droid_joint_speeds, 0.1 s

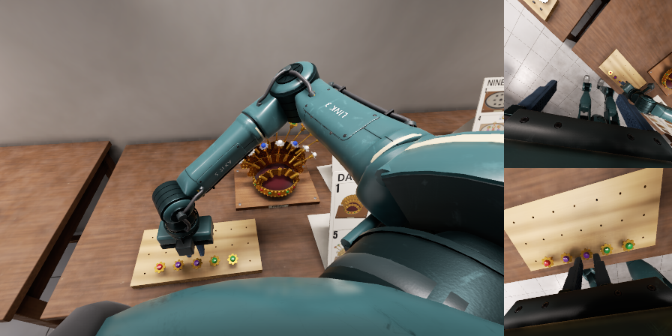R joints 87 22 -119 108 -102 62 -61, 360 -61 107, -2 1 -100, -49 -87 0, 21. L joints 123 41 -97 92 -65 104 -128, 450 201 485, 0 0 -100, 0 -100 0, 110. Torso joints 457. Base. Head -36 46. Camera 95 -47 636, 57 -41 -72, -58 -81 0

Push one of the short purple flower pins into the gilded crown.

[-0.03, -0.04, -0.01, 0.00, -0.03, 0.00, 0.06, 0.81, 0.00, 0.00, 0.00, 0.00, 0.00, 0.00, 0.00, 0.00, 0.000, 0.000, 0.000, 0.00, 0.00, 0.00]
